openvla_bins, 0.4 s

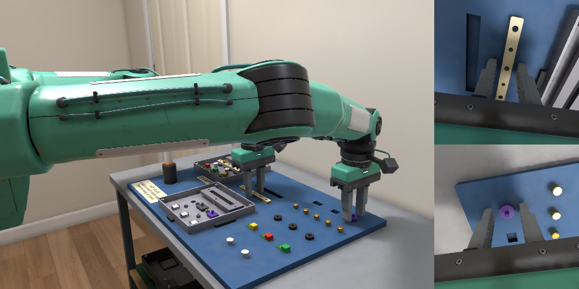R 312 156 838, 5 96 28, -86 19 -48, 35. L 101 123 994, 6 96 28, -86 19 -48, 28. Base. Camera 438, -5 -96 -28

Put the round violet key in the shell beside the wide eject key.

128 133 129 128 128 128 81 128 130 128 128 128 128 65 128 128 128
